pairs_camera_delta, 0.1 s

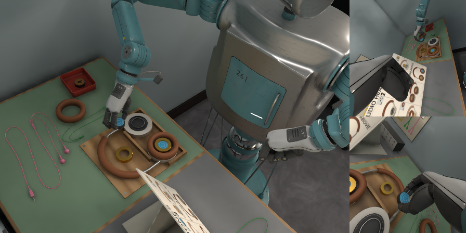R -177 14 1110, -10 65 76, -53 61 -59, 33, tips 15 22 124, 21 70 125, 4 70 126. L 229 105 818, -10 65 75, 99 17 -1, 0, tips 21 -44 80, 18 -45 123, 6 -44 75. Base. Camera 969, 10 -65 -75

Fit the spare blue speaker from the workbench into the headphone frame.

R: position x=+1 y=-1 z=+0 rotation rx=-0.1 ry=-0.1 rz=+0.1 grip=-15 thumb thumb_x=+1 thumb_y=+11 thumb_z=-2 index index_x=-1 index_y=-7 index_z=-2 middle middle_x=+0 middle_y=-4 middle_z=-1 | L: position x=+2 y=-1 z=+0 rotation rx=-0.1 ry=-0.1 rz=+0.1 thumb thumb_x=+0 thumb_y=-1 thumb_z=+1 index index_x=-1 index_y=-2 index_z=+0 middle middle_x=+0 middle_y=+0 middle_z=+0 | base forward=-45 left=+2 turn_left=-0.1
